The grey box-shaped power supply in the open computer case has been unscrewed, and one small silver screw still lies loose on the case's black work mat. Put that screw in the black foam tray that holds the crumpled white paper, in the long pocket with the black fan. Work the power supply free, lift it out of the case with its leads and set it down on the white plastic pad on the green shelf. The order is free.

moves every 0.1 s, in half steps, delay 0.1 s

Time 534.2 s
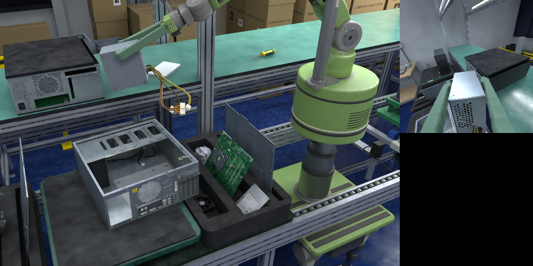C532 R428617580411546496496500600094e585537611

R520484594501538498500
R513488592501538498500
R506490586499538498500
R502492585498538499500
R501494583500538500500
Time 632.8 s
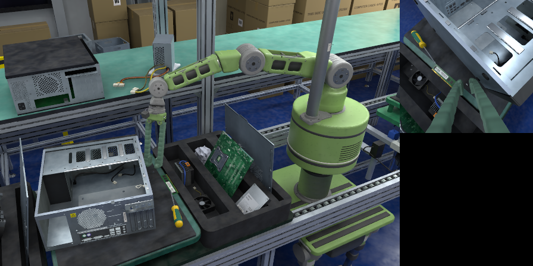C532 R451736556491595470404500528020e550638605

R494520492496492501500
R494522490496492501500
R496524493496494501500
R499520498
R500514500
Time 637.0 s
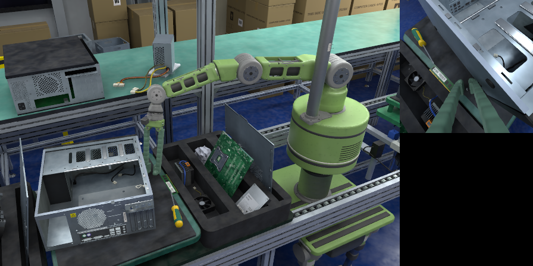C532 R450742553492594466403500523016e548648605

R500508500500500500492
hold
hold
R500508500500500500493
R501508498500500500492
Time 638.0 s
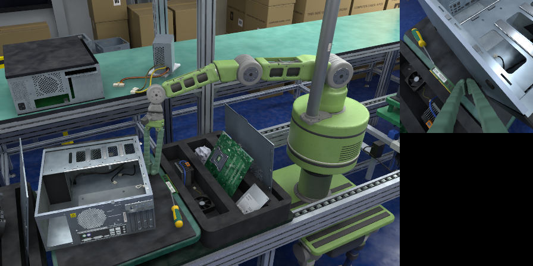C532 R449741553492594466403499523000e548648605

hold
hold
R503510503
R503506503
R503498503
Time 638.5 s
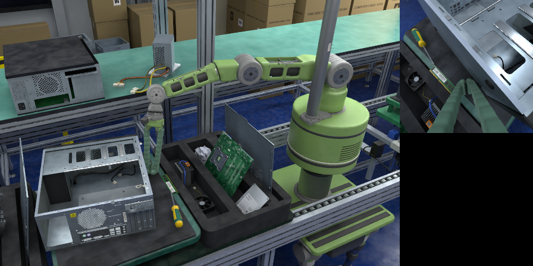C532 R449741553492594466403500522000e548647605

R503492503
R501490502
R501490502
R499496502
hold
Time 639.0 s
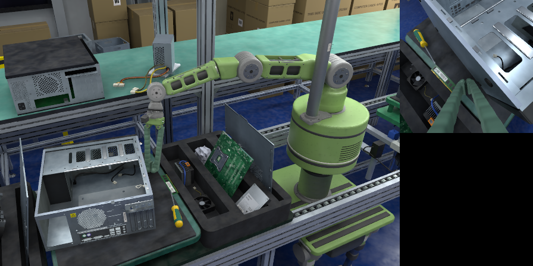C532 R450739553492594466403500523000e548645606

hold
R500500500502496501500
R501498502505490503526
R503498505511480507500
R502494507514474510500
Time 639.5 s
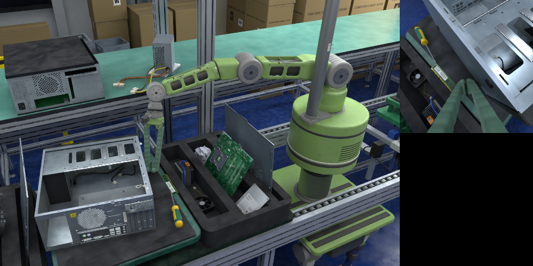C532 R450739554492595470401496515000e548646605

R503498505516472510500
R502496507516470510500
R504498507516470510500
R502500507516470510500
R503502505516470510500
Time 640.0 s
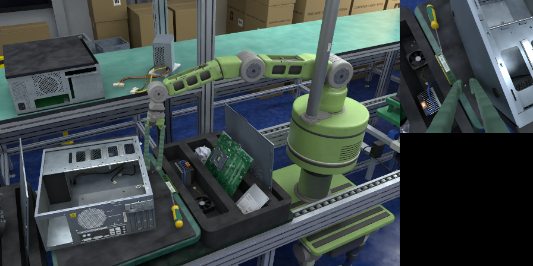C532 R451738556489598481402486486026e550642601

R504504507516470508500
R504504509516472508500
R502506507516474510500
R501504502512478509500
R501502502507486504500
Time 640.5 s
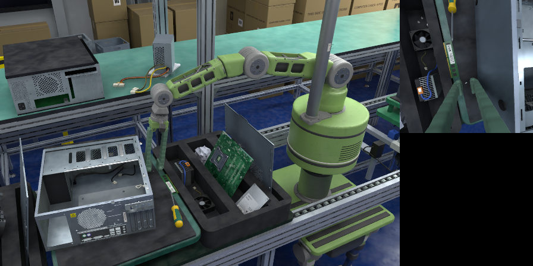C532 R451740557484598491410482459026e553636597

R501502504504494501500
hold
hold
hold
hold
R501504498
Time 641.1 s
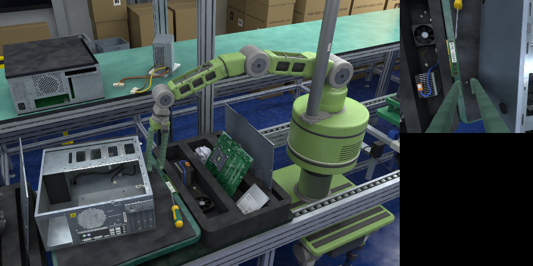C532 R451740558484598492412482457026e553635597

R503510497
R503516495
R503518497
R502514499
R502510499
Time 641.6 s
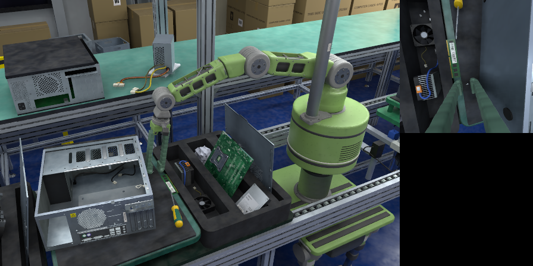C532 R452743557484598492412482457026e553637596

hold
hold
hold
R502500501500498500496
R503500503499498502493
R503500503499500504500
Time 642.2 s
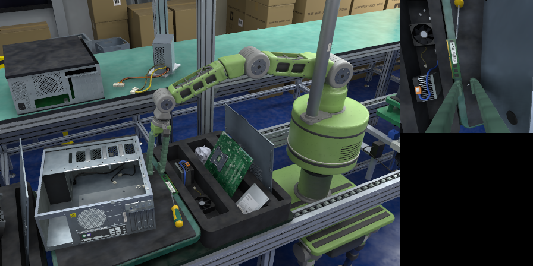C532 R452744557484598492412482456026e553635596

R505500503499500504489
R504502501497500503500
R504502501
R504502501499500502500
hold
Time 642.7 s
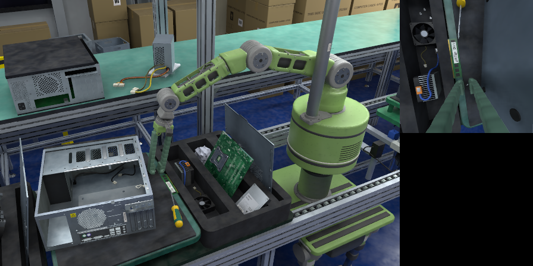C532 R453744558481598490413478456015e555629597

R500500500
hold
hold
R500500500497500503492
R502502501497500505500
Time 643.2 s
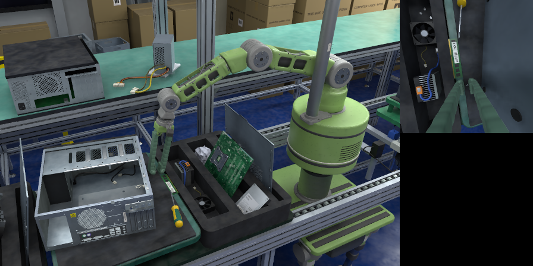C532 R453744558479597490413477457015e555628597

hold
R502502501499500502500
hold
hold
hold
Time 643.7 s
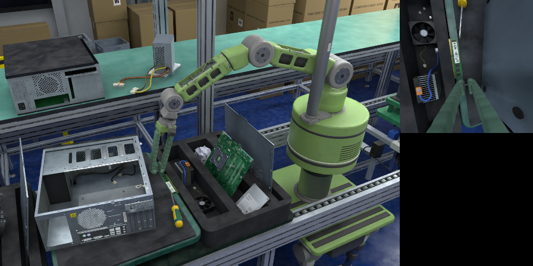C532 R454744558477597489414475457008e556625598

hold
R500498500
R498492499
R496488499
R494486498
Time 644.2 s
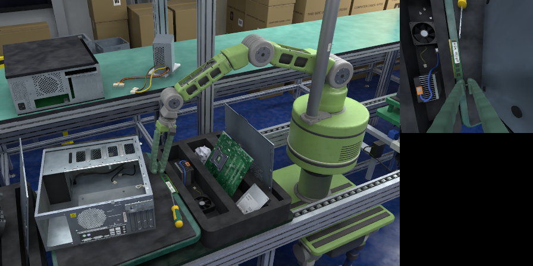C532 R454742558477597489414475457007e556625598

R495486497
R495490497
hold
R498498499
hold
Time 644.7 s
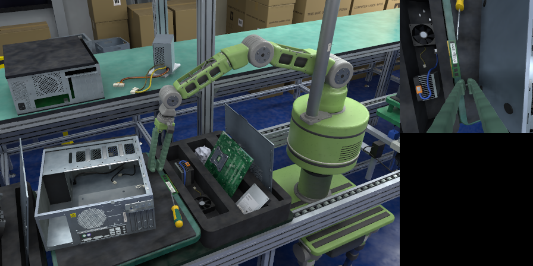C532 R453740557477597489413475457007e556625598

hold
hold
R503494505501500498500
R507484514501500496500
R513472528504500493500
R520466542504500491500
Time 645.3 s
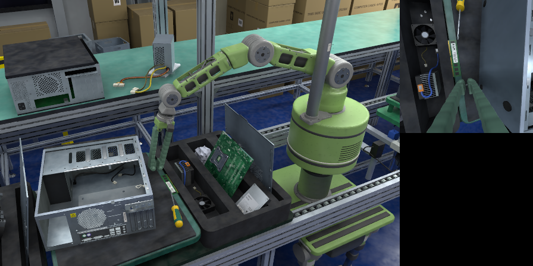C532 R454738559479597489413477457007e556623599

R526468557505502489500
R532472566506502487500
R533482569506500487500
R533494571505500489500
R533508569507500487500
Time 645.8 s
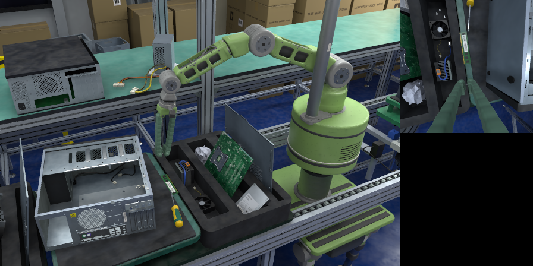C532 R461731576489599494411487456007e558614607

R532520566507500487500
R528538557506500487500
R522550549505500489500
R515560531504500493500
R508566517503500495500
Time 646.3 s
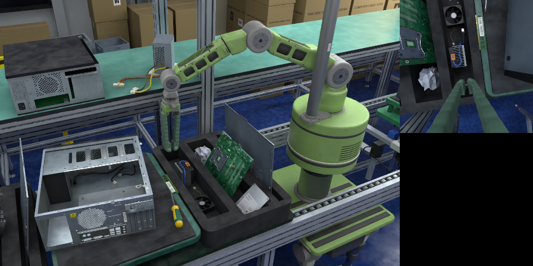C532 R468740591499600498410498456007e555618612

R504568509
R501564502
R500558500
R501550498
R500540500
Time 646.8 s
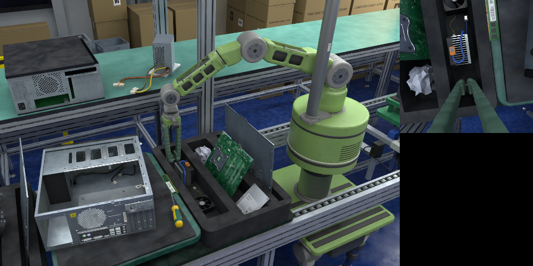C532 R469757593501600500410500456007e551628611

R500528500
R500518500
R500512500
hold
hold
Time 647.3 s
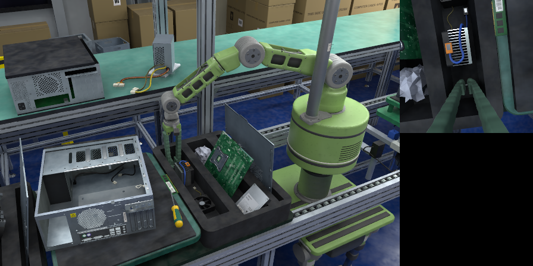C532 R469763593500600500410500456007e550631611

hold
R500502500
R500506500
hold
hold
hold
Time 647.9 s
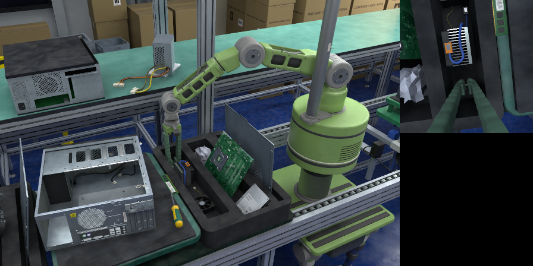C532 R469763593500600500410500456007e550631611

R500502500500500500515
hold
R500500500
hold
hold
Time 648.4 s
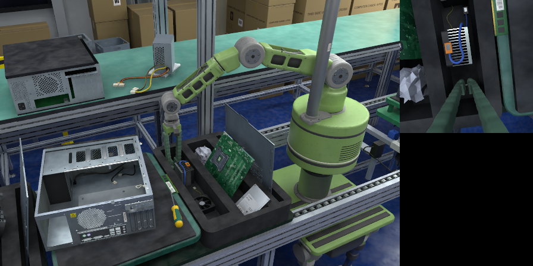C532 R469763593500600500410500456009e550631611

hold
hold
hold
hold
hold
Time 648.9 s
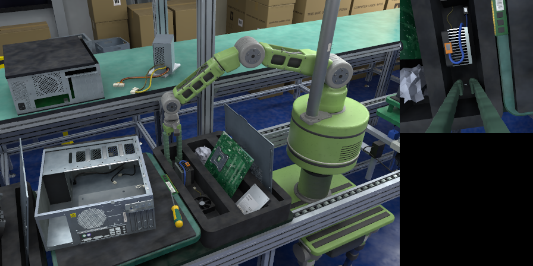C532 R469763593500600500410500456022e550631611

hold
hold
hold
hold
hold
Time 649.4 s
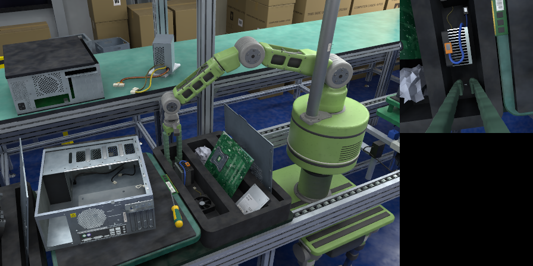C532 R469763593500600500410500456022e550631611

hold
hold
hold
R500490500
R500476500
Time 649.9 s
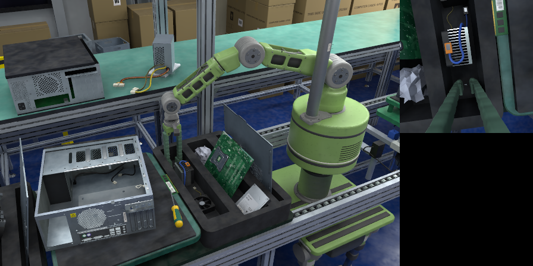C532 R469763593500600500410500456022e550630611

R498452499
R500432500
R499418496
R500414492498500499500
R498414477491500502500
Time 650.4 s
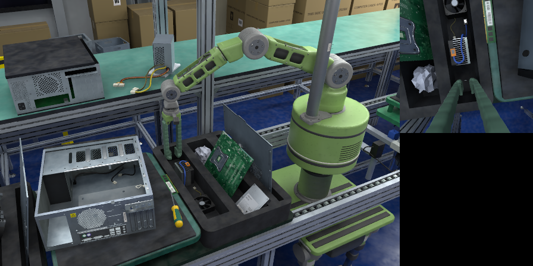C532 R469744592499600499410499456022e554619611

R494414461485500502540
R491418442479500503540
R489424425474498504540
R489428416472498505540
R488432414472500505540
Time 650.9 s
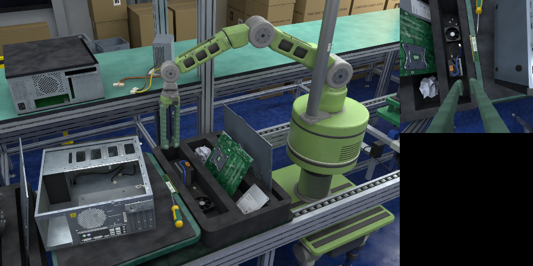C532 R467723575496598480411487457027e559609612

R486436412473500507540
R487440410473498507535
R486442405472498505500
R480446404472500505500
R476454403471500507500
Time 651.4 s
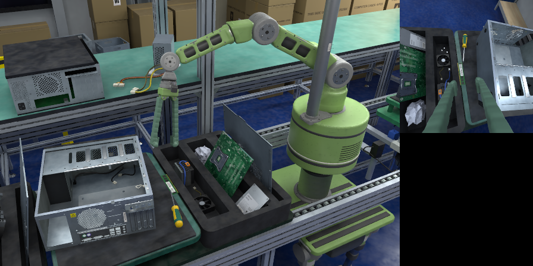C532 R463706550491590457412472461070e561607609

R473460400471500509500
R469472399469500506500
R467482398469500506500
R466492404471500507500
R467500415473502507500
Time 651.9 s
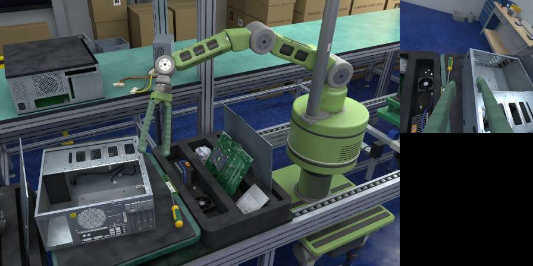C532 R455699523487575435414459470070e557617604

R473508437478502505500
R486508461484502504500
R494502484
R497502495498500501500
hold
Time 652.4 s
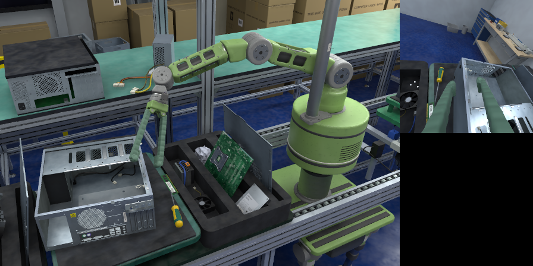C532 R452700513484567428415453475070e555624602

R499502502
hold
hold
hold
hold
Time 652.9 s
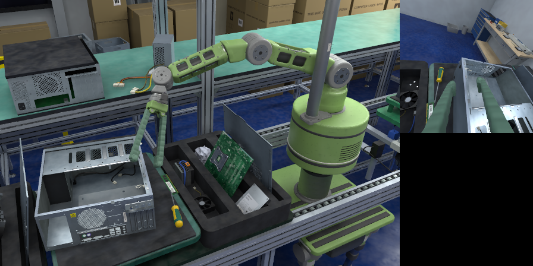C532 R452700513484567428415453475070e555624602

R499510496
R497524489
R495538480
R494542476499500502500
R494534478
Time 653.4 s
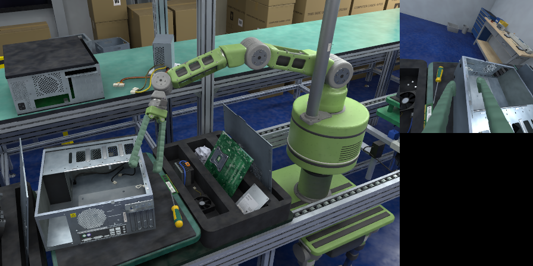C532 R451707510484567428415453475070e553631600

R496522484
R498510493
R499504498
hold
R500500500500500500460
R500500500500500500460
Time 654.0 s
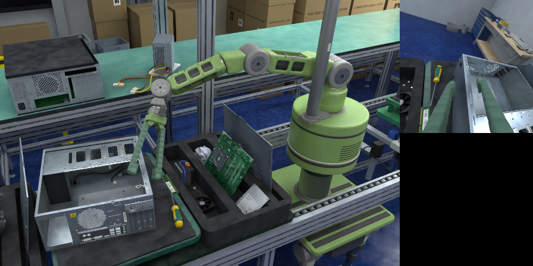C532 R450710507484567428415453475070e553634598

R500500500500500500460
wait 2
R500500500500500500460
R500500500500500500460
R500500500500500500460
R500500500500500500460
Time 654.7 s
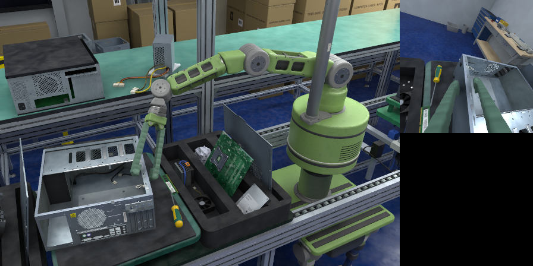C532 R450710507484567428415453475038e553634598

R498498499500500500466
hold
R498498499
hold
hold
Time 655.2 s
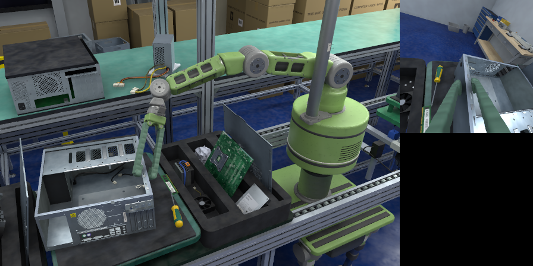C532 R451710507486568428414455474032e552637598

R501498498
R505498495496500507500
R513498491
R520498487496498507500
R526498480
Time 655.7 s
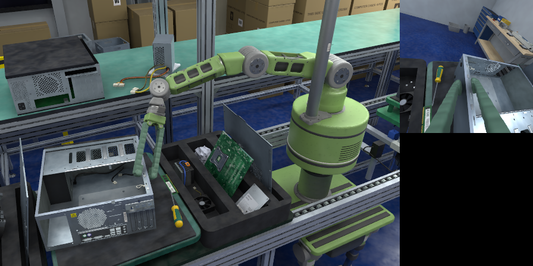C532 R451710507486568428414455474031e553634598

R527498476497496505500
R529498475497494505500
R529498477496492507500
R529498475496492507500
R529498475496490507500
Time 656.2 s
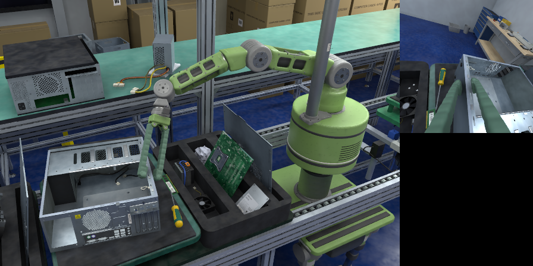C532 R456710505487568428414456474031e555628597

R525498478
R519496482498492508500
hold
R509498488
hold
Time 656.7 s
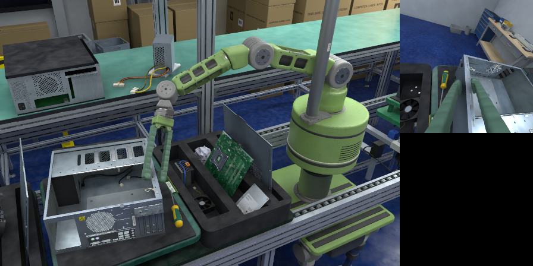C532 R460710503488568428415456473031e556626596

hold
R504498493498496508538
R501500496498498508500
R501500498498498508500
R501498498
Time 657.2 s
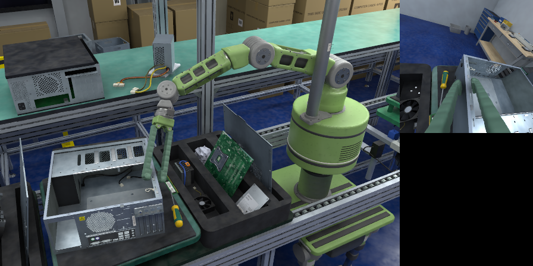C532 R460710503487568428414456474031e556626596

R502492501
R502484509
R504472518
R505460526
R508452539506500500500
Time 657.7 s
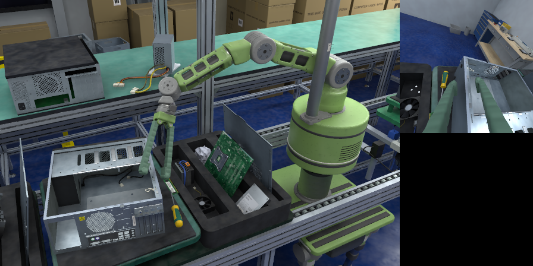C532 R460704506486567427416452473070e558619598

R512454555513500497500
R518462573522500494500
R522474589529500493500
R526482598533500492500
R529490603536500491500
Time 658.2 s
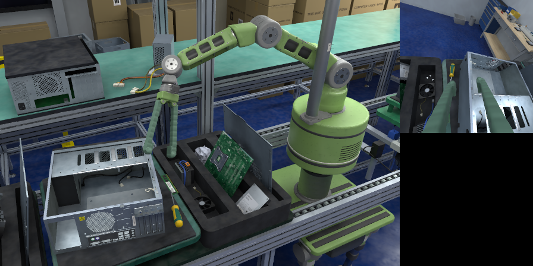C532 R465695526488580442414462465070e564605604

R528494607536502491500
R528498607536502491500
R529498607536502491500
R528500607537502491500
R528500607537502491500
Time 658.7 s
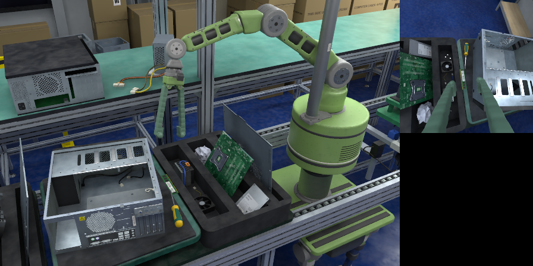C532 R472694555493595469412480458070e569597608

R528500605536502491500
R527498600534502490500
R524500589531502492500
R516500564524500494500
R510500540518500496500
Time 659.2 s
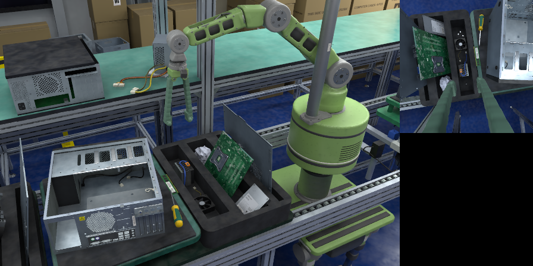C532 R478693579499600496410497456070e571594609

R505502520
hold
R500500500
hold
hold
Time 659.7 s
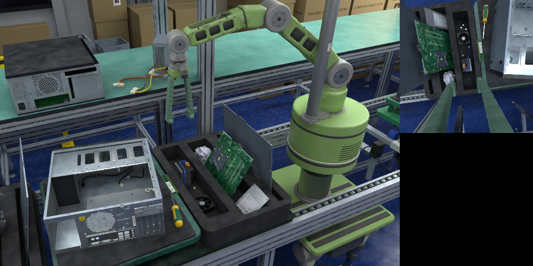C532 R479693582500600500410500456070e571594609

hold
hold
R500500500
hold
hold
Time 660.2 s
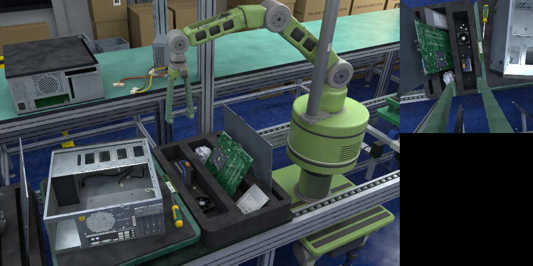C532 R479693582500600500410500456070e571594609

hold
hold
hold
hold
hold
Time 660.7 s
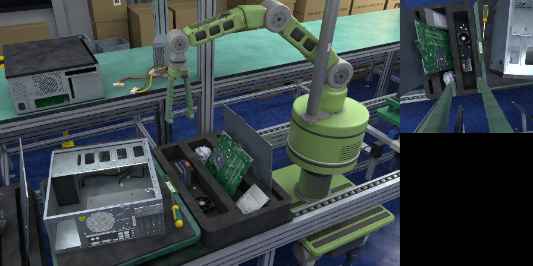C532 R479693582500600500410500456070e571594609

done
